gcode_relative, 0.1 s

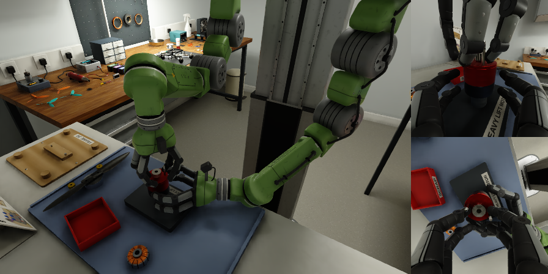R 476 -134 134, 0 -1 -100, -92 40 0, 28, tips 18 -22 147, 18 22 147, -18 21 146, -18 -21 146. L 466 -146 75, 51 -86 0, -86 -51 0, 71, tips 19 44 147, 18 -44 147, -18 -44 147, -18 44 147. Base. Camera 784 212 549, -69 -46 -56, -56 83 0

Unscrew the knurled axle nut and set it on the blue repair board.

T1 G91 G1 X2.7 Y-3.1 Z-0.1 A-0.2 B0.0 C-12.3 S27.2
T2 G91 G1 X0.0 Y0.0 Z0.0 A0.0 B0.0 C0.0 S72.3
